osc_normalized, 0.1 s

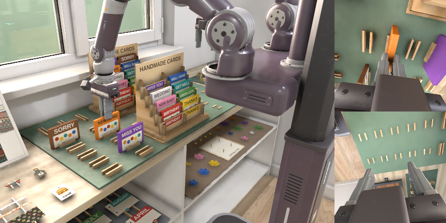R 411 -243 1021, 0 0 -100, 100 1 0, 70. L 466 288 851, 0 3 -100, -100 0 0, 11. Base. Camera -298 857 1289, 59 -69 -42, -76 -65 1

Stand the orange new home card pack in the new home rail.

[0.000, 0.000, 0.000, 0.000, 0.000, 0.000, -0.49, 0.000, 0.001, 0.100, 0.000, 0.000, 0.000, 1.00, 0.000, 0.000, 0.000]
